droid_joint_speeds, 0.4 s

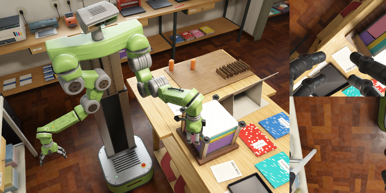R joints 80 -67 89 62 153 92 -18, 128 -473 806, 2 -13 -99, 0 99 -13, 126, tips 18 -74 147, 18 74 147, -18 74 147, -18 -74 147. L joints 4 30 88 6 66 -163 20, 594 261 1181, 9 11 -99, -71 71 1, 32, tips 19 24 147, 18 -24 146, -18 -24 146, -18 24 146. Torso joints 739. Base. Camera 1072 -161 2070, -67 25 -70, 40 91 -6

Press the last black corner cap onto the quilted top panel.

done
